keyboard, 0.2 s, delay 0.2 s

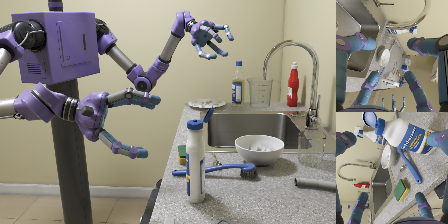R -67 265 824, 96 29 5, -29 87 41, 166, tips 0 -93 179, 92 0 179, 0 92 179, -92 0 179. L 232 114 1462, 59 43 -69, 72 -66 20, 84, tips 0 52 179, 52 0 179, 0 -52 179, -52 0 179. Camera 444, -1 26 96, 100 4 0

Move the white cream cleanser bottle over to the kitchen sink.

R> d5 f15 s8 i5 e4 l3 L> d4 r2 s37 i6 e1 j8
